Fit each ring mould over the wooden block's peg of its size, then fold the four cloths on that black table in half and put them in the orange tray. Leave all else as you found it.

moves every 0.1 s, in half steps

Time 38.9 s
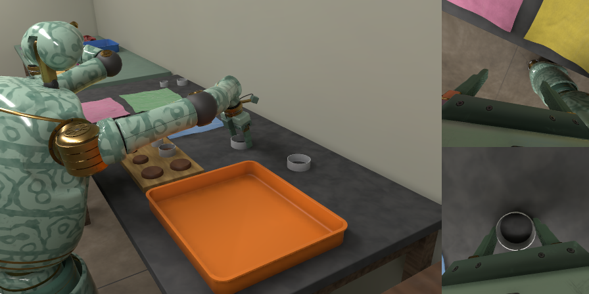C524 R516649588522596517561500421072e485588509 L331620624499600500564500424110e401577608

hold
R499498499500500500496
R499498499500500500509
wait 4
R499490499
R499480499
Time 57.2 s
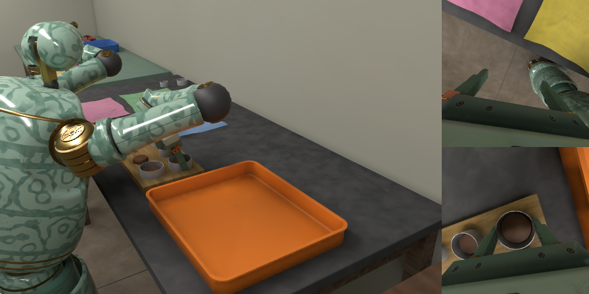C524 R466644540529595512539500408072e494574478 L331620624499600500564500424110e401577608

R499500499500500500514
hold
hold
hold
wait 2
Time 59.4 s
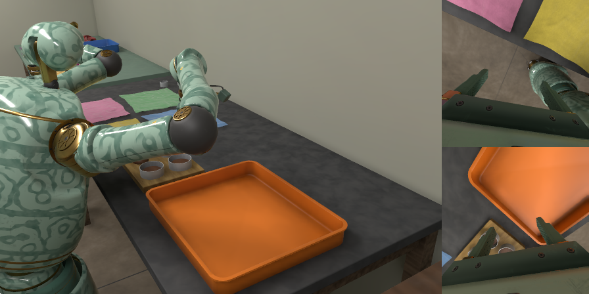C524 R485614503506600502492502400086e486572433 L331620624499600500564500424110e401577608

R530496444497522511500e488534457
R525496453497518508500
R517498468497514505500
R511498479497510503500
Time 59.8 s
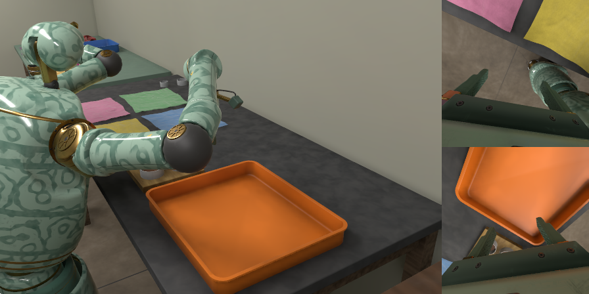C524 R490613494500600500480500402086e484578425 L331620623499600500564500424110e401577608

R506498489
R502500496
R499500499500500500500
hold
hold
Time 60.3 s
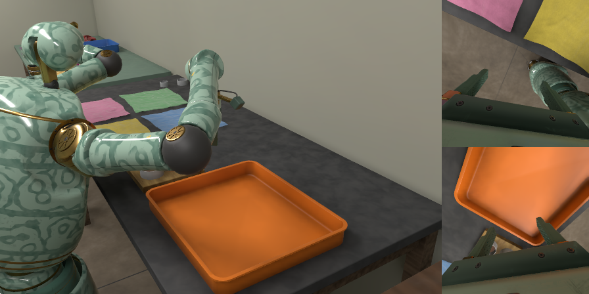C524 R491613493500600500479500402086e484579424 L331620624499600500564500424110e401577608

B499503497
B498508493
B497514488
B496520483
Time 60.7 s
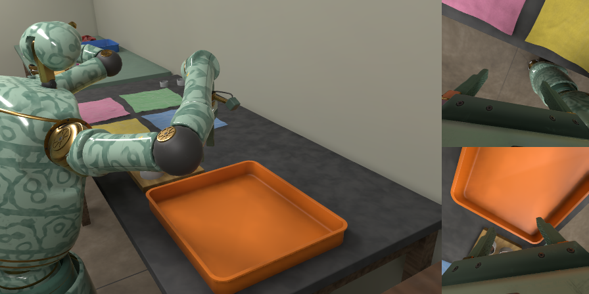C524 R488613493500600500477500403086e479579424 L331620626499600500563501422110e400577609

B494526479
B493531474
B492535469
B491540466
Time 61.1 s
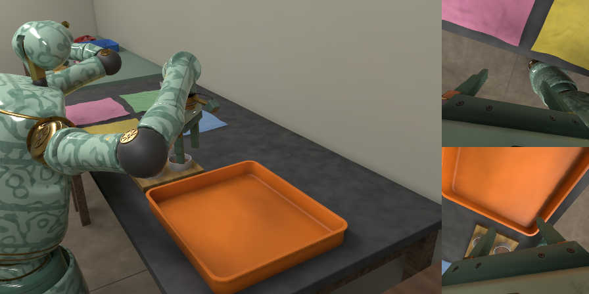C524 R476613490500600500468500405086e463579422 L331620637499600500555501417110e399577613

B490545462
B490549459
B490552455
B489554454
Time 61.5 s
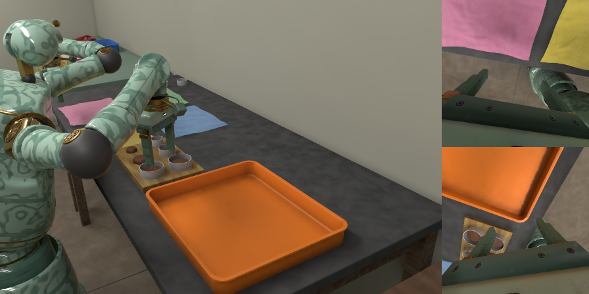C524 R458613489500600500456500410086e438579423 L333620653499600500544500410110e398578621

B488558451
B488560449
B488561448
B488562447
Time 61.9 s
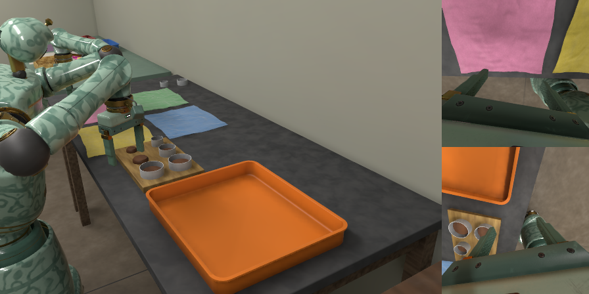C524 R435613490500600500442500418086e405579428 L339620672499600500529500404110e397578630

B488561448
B488561448
R500500500 B488562448
B488559451
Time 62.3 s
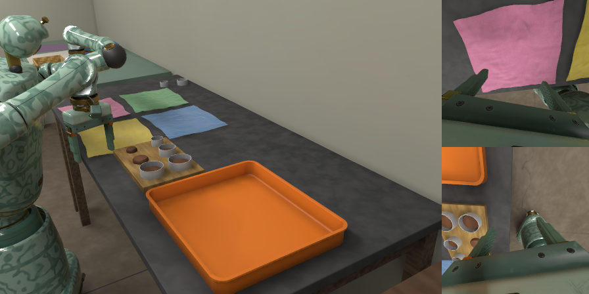C524 R414613495500600500430500429086e374579439 L347620691499600500514500401110e398578639

B488557451
B489555453
B490552456
B490548459
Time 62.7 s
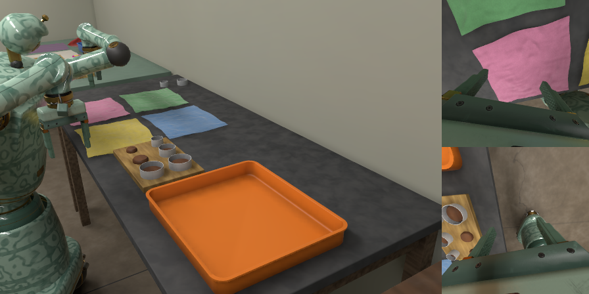C524 R396613502500600500421500439086e348579452 L357620705499600500500500400110e400578647

B491545462
B491541465
B492536469
B493530475
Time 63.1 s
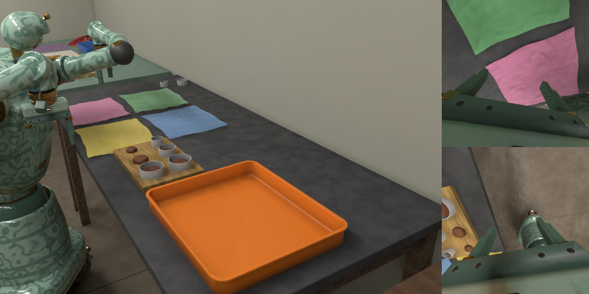C524 R383613509500600500415500448086e329579465 L366620715499600500490500401110e403578653

B494525479
B496519483
B497514488
B498508493
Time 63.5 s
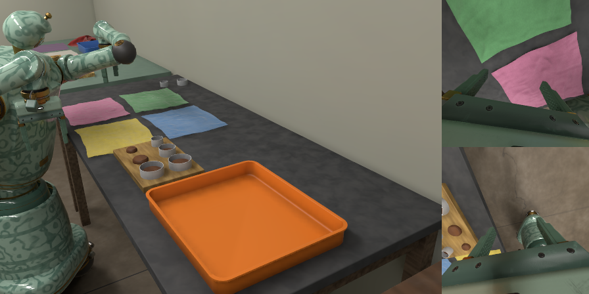C524 R378613513500600500412500452086e321579472 L370620719499600501485500401110e404577656

hold
hold
hold
hold
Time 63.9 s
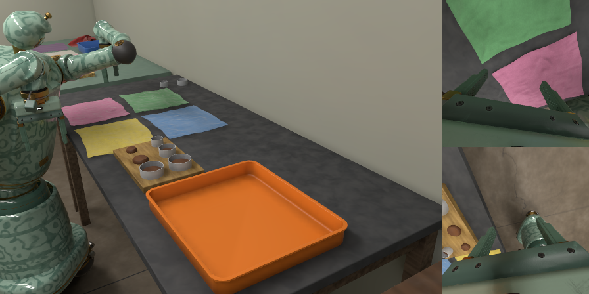C524 R377613512500600500412500452086e320579473 L370620719499600501485500401110e404578656

hold
L497498500
L490498501500502503500
L479496503500502508500e505514512
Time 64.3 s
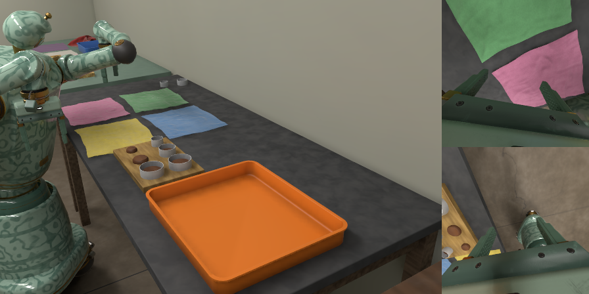C524 R377613512500600500412500452086e320579473 L369620719499600501484500401110e404577656

L467492505498504513500e509522522
L459488505498504515500e510528529
L447482504497506521500e509536535
L439476501496506525500e509544543
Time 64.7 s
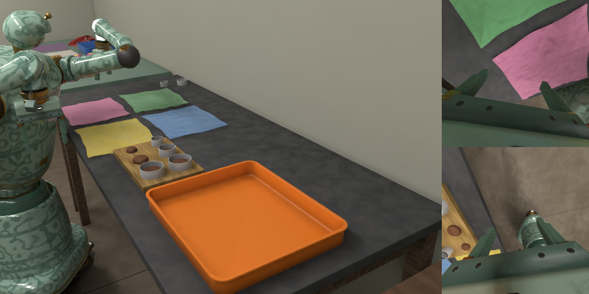C524 R377613512500600500412500452086e320578473 L360617720486599499481497402110e406583662

L432470496496506528500e507550550
L428462492493504531500e505556557
L429452483491502535500e499560565
L432442475491502535500e493566570
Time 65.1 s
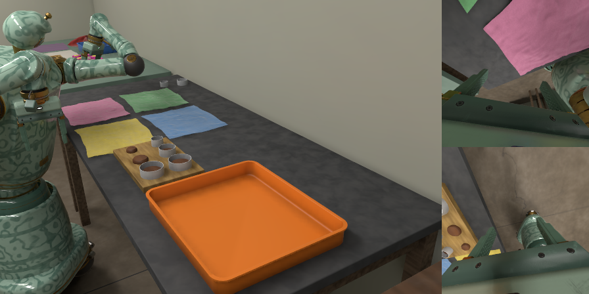C524 R377613513500600500412500452086e320579473 L343607716460592494480485403110e407595675

L441436464490500536500e485568576
L453432454490494536500e477568579
L468430443490492536500e466568585
L485432435491490535500e457564587
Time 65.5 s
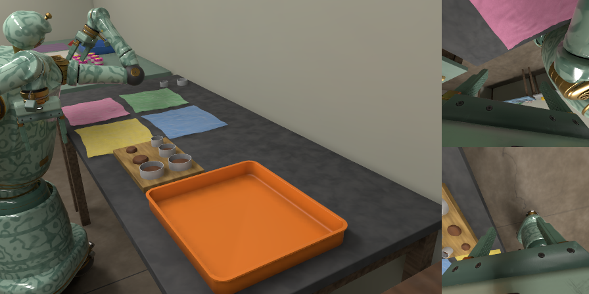C524 R377613513500600500412500452086e320579473 L335594707441579487488475404110e402610692

L504440429492486534500e446560589
L522454426494484532500e437552589
L537470427498482531500e431542588
L549490429504482529500e426530585
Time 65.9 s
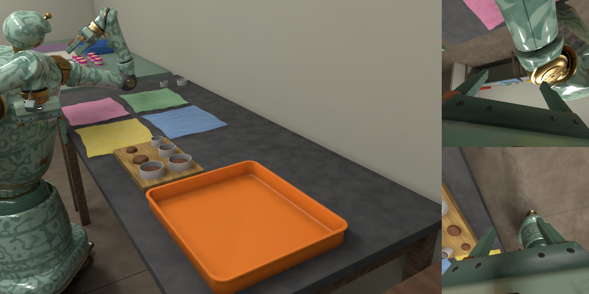C524 R377613513500600500412500452086e320579473 L341583689424560476508472404110e389621711

L556510434508482527500e420516582
L559526437517472522500e419490583
L563532441529454509500e426450582
L577534448535438491500e435420574
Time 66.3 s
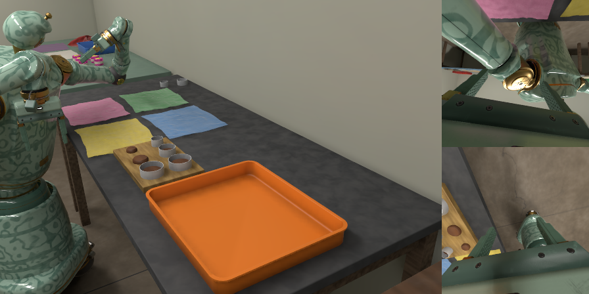C524 R377613513500600500412500452086e320579473 L354588677422554468530488405110e373618728

L610546461528428472500e431412564
L643564495524428455500e425416554
L659574543527436446500e418420547
L652572592537444445500e419424538
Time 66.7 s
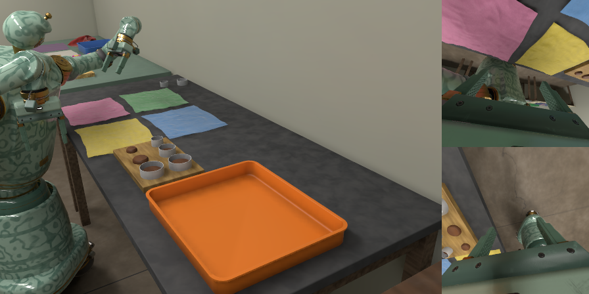C524 R377613513500600500412500452086e320579472 L383602676462579452571491430110e358600740

L631562637544450447500
L600550668549458453500
L570538689554464462500e419448511
L539522699556470469500e422458506
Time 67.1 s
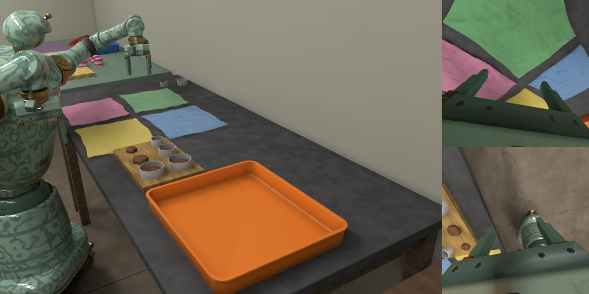C524 R377613513500600500412500452086e320579472 L406615717506598484587487453110e340587745

L509508690554474479500e426468502
L486498679550478484500e438468497
L472490657546484491500e442476495
L463486633539486495500e452480495
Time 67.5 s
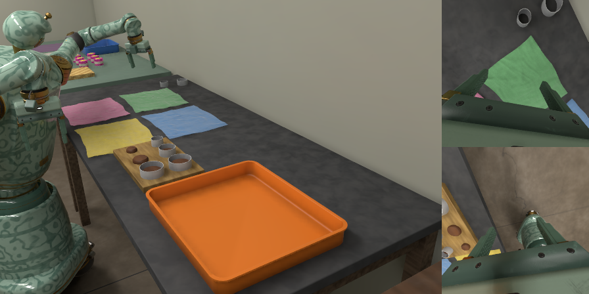C524 R377613513500600500412500452086e320579472 L402615754514597520593494463110e326581744

L463486606531488499500e462484494
L467488578524492500500e471490494
L479492548516496499500e480494496
L489494523507498499500e490498498
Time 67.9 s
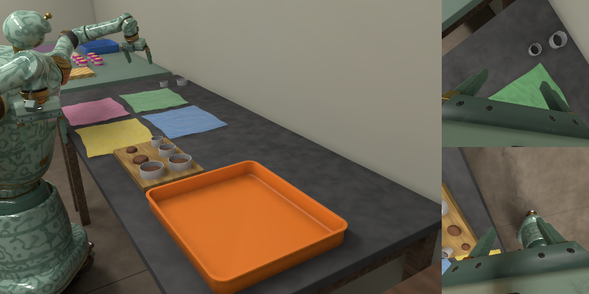C524 R377613513500600500412500452086e320579473 L396613769512593535594500467110e319578743

L495496507503498500500
hold
hold
hold
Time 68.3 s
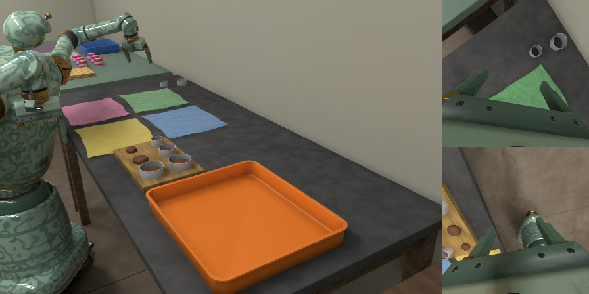C524 R377613513500600500412500452086e320579473 L395613770512593535595500467110e319578743

L507502505499500499460
L514506512497500500460
L523510520496498501460
L535514527496498501500
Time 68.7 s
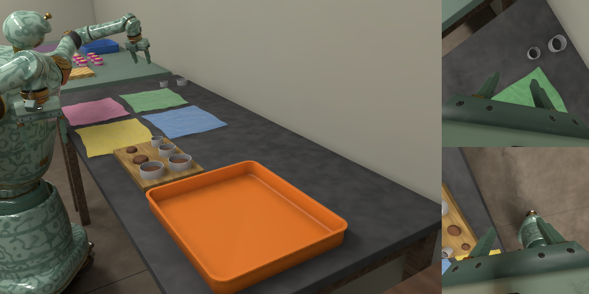C524 R377613513500600500412500452086e320579473 L400614773511594533595500468065e323579744

L546518537493498501500e558508505
L551522542491498502500e565508501
L547524538493498501500e561514499
L542524532496498501500e561520499
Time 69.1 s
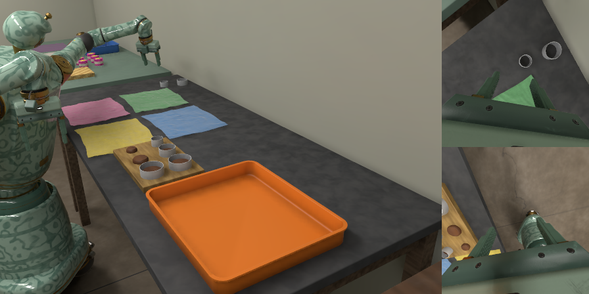C524 R377613513500600500412500452086e320579472 L410620781509596527595500470065e336581744

L538520530496500501500e555528496
L531524526496500501500e548526494
L523528522497498500500e536518495
L519528521499498499500
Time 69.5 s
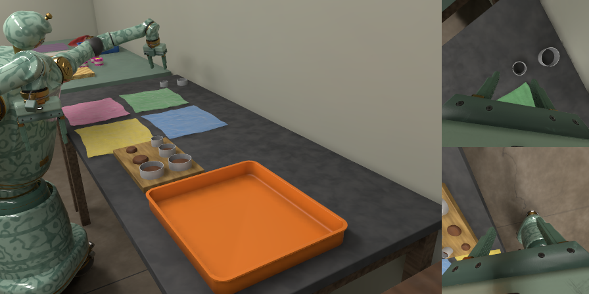C524 R377613513500600500412500452086e320579473 L416626787508597524596500471065e347586743

L517526519497500500500
L519530515
L516540512500500500500
L509538510
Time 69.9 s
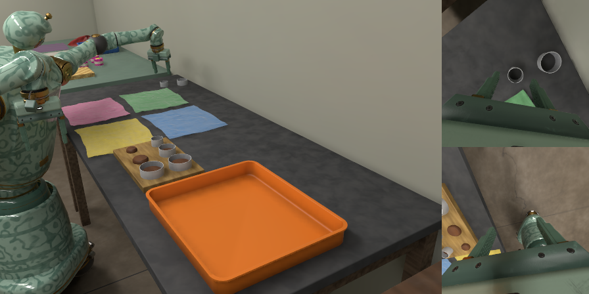C524 R377613513500600500412500452086e320579473 L420633790507597523596500471065e353584741

L507526507
L503514503
hold
hold
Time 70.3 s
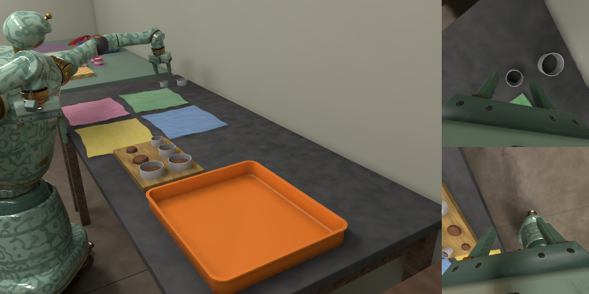C524 R377613513500600500412500452086e320579473 L420636791507597523596500471065e354585741

hold
hold
L500504500
L500510500
L499518499
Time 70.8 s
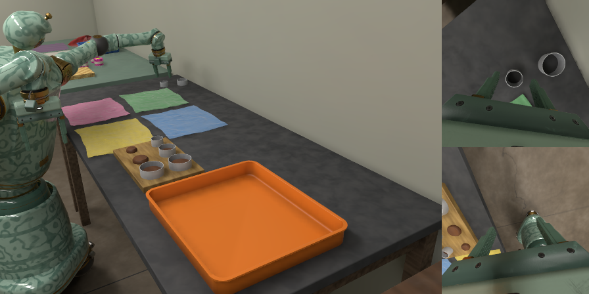C524 R377613513500600500412500452086e320579473 L421638790507597523596500471065e354585741

L499522499
L497528500
L499532499
L499528499
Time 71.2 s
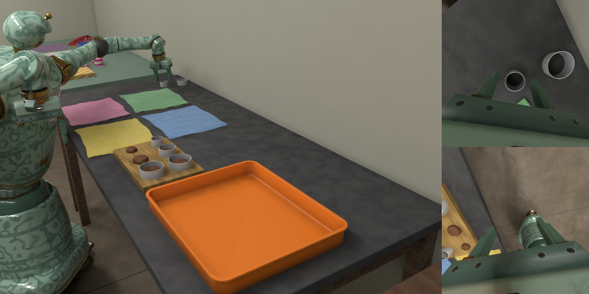C524 R377613513500600500412500452086e320579473 L420644790507597523596500471065e354588741

L499522499
L499518501
L500512500
L500506500
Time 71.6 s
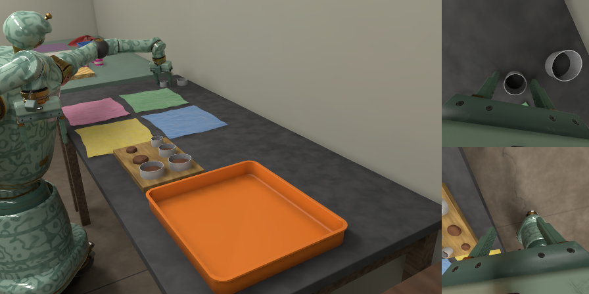C524 R377613513500600500412500452086e320579473 L421648790507597523596500471065e354589742

hold
hold
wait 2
L500498500500500500497
L500498500500500500496
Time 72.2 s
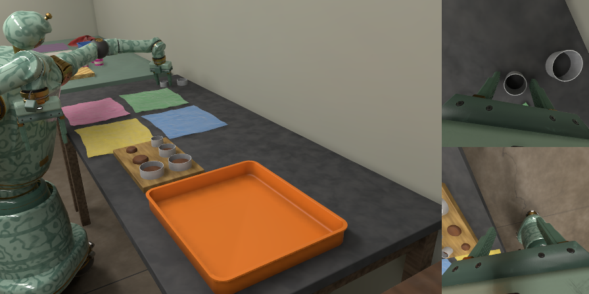C524 R377613513500600500412500452086e320579473 L420648790507597523596500471062e354589742

hold
L499498499500500500497
hold
L499500501500500500497
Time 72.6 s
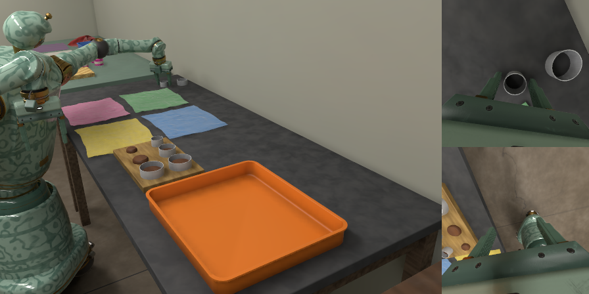C524 R377613513500600500412500452086e320579473 L421648790507597523596500471058e354589742

L499500501
L500498500500500500497
L499498499
L499498499500500500497
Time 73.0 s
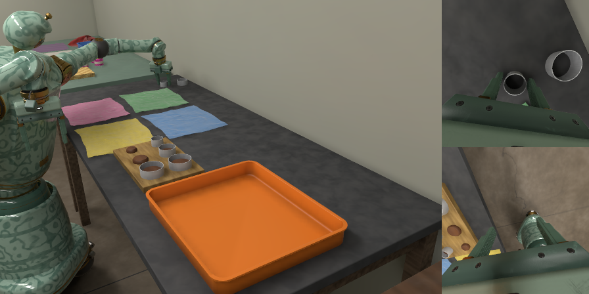C524 R377613513500600500412500452086e320579473 L421648790507597523596500471052e354589742

hold
L499500501500500500497
hold
L500498500500500500497
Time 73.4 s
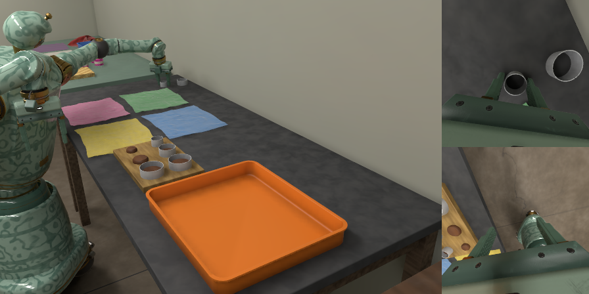C524 R377613513500600500412500452086e320579473 L420648790507597523596500471046e354589742

hold
L500498500500500500497
hold
hold
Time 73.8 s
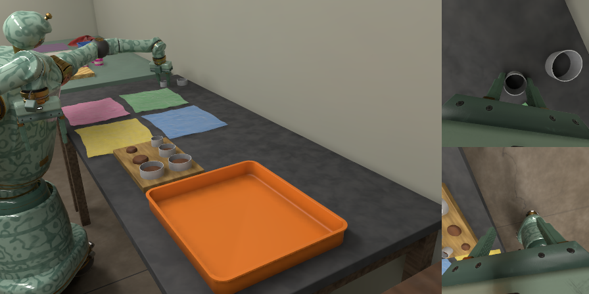C524 R377613513500600500412500452086e320579473 L421648790507597523596500471042e354588741

L497500500500500500496
L497500500500500500509
hold
L500498500
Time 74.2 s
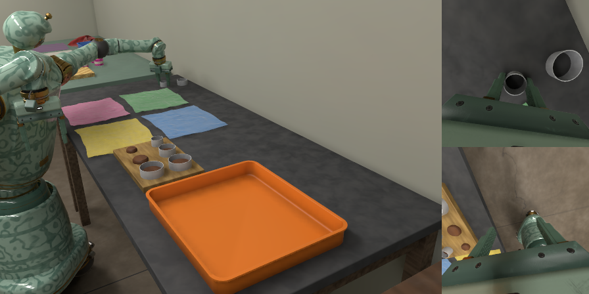C524 R377613513500600500412500452086e320579473 L420648790507597523596500471042e354589741

hold
hold
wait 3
L497498500
hold
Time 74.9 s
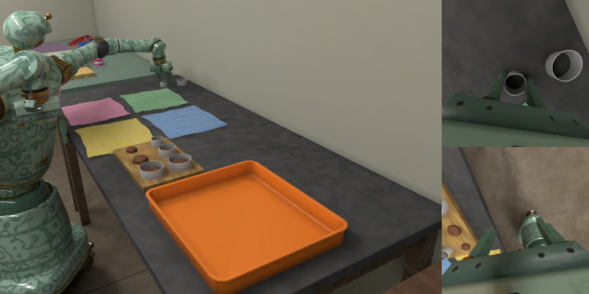C524 R377613513500600500412500452086e320579473 L420648790507597523596500471042e354588741

hold
hold
L500490500
L500480500
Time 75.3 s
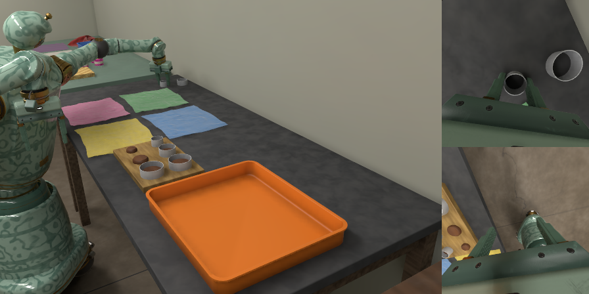C524 R377613513500600500412500452086e320579473 L420647790507597523596500471042e354588741

L500468500
L499456499
L500444494
L502436490500502500500
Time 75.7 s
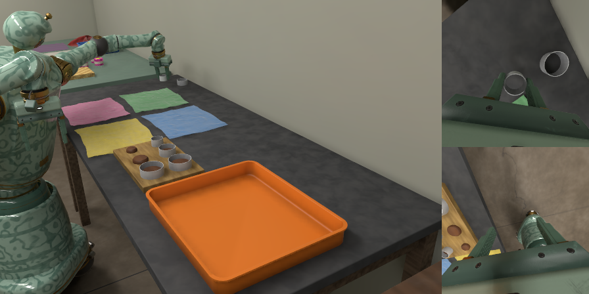C524 R377613513500600500412500452086e320579473 L421638790507597523596500471042e354585741

L505434485500504500500e499476496
L507436478500504500500e499478496
L506448476500504500500
L505460479500504500500
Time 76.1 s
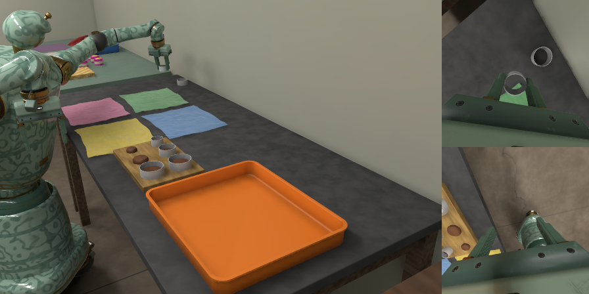C524 R377613513500600500412500452086e320579473 L422625785508597523595500468042e353580740

L505470485
L502480490500502500500
L500490494
hold
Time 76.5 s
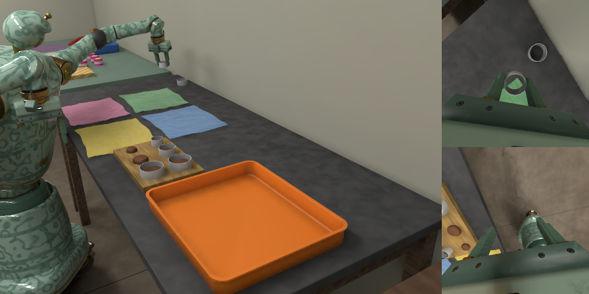C524 R377613513500600500412500452086e320579473 L423620783508597523594500466042e353577740

hold
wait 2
L497500500
L493502501
L490502501500498500500
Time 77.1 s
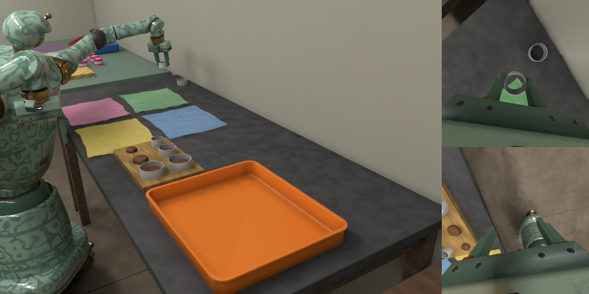C524 R377613513500600500412500452086e320579473 L422621783508597523594500466042e353578740

L489504499
L487506498499498501500
L486508496e486508505
L485510495500498500500e480512507
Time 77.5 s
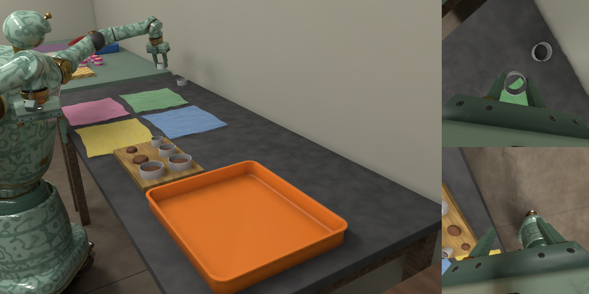C524 R377613513500600500412500452086e320579473 L420622783508597523595500467042e350580741

L486510494e478510506
L488512492500498500500
L488514489
L489516488
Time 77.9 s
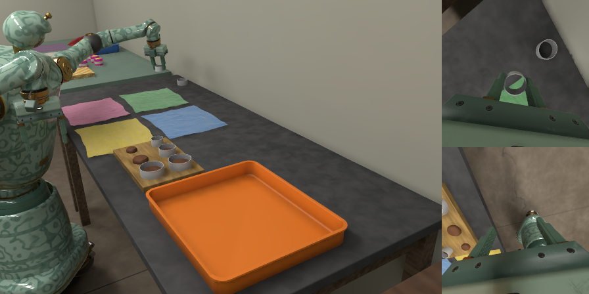C524 R377613513500600500412500452086e320579473 L417625781508597523595500469042e346583743

L491518484
L493526471e483506505
L502540442500506500500e480508505
L513544419499510501500e490520504
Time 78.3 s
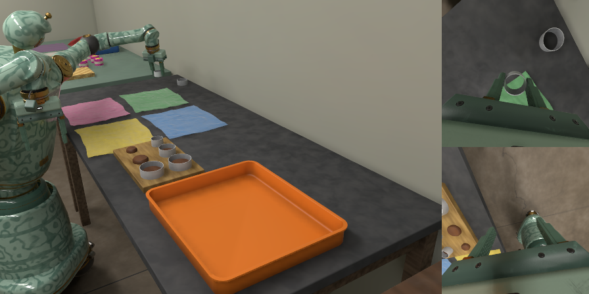C524 R377613513500600500412500452086e320579472 L417632773509597523594500467042e342584744

L520532418499512501500e505534503
L524516425499512501500e515540502
L525506432500512500500e521532500
L526498436500514500500e524524497
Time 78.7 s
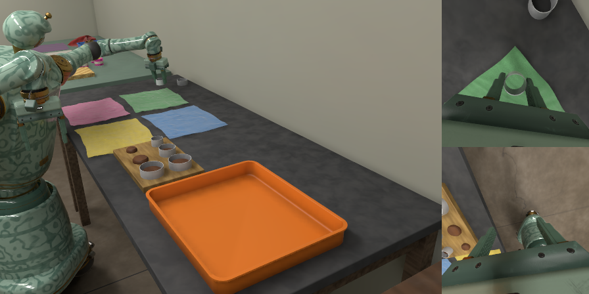C524 R377613513500600500412500452086e320579473 L422637756510597522591500459042e345592744

L526494439500514500500
L523488442500512500500
L520484444499510499500e527512494
L517484450499510499500e524508494
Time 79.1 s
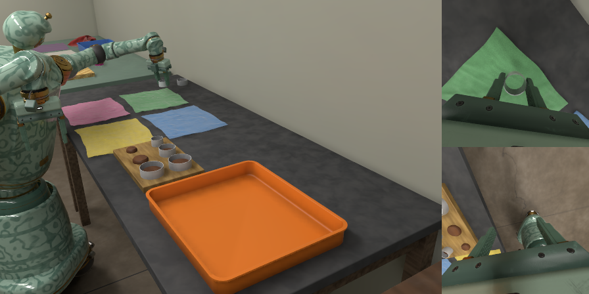C524 R377613513500600500412500452086e320578473 L427635745512597521587500451042e351596743

L515482454500510500500e524504494
L515482460499510501500e523498496
L512480465499508501500e517488495
L506482471500506500500e513486499
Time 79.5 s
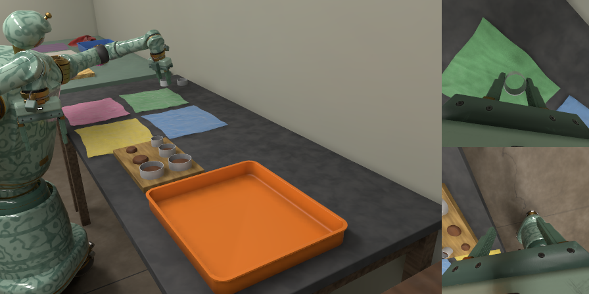C524 R377613513500600500412500452086e320578473 L431631734513597520583500444042e356595741

L506484476500506500500
L505488482500504500500
L502490487500502500500
L499492493
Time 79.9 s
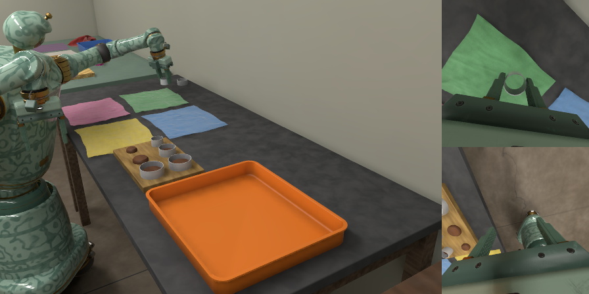C524 R377613513500600500412500452086e320579473 L432628730514597520581500442042e358594740

hold
hold
hold
hold
L502498493500504500500
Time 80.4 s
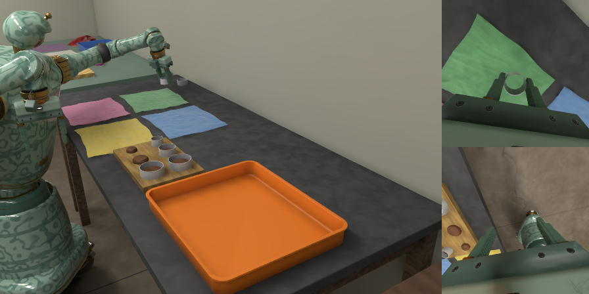C524 R377613513500600500412500452086e320579473 L432628729514597520581500442042e358594740

L505498482500506500500
L507498469500508500500
L509500459500512500500
L513500448499516499500
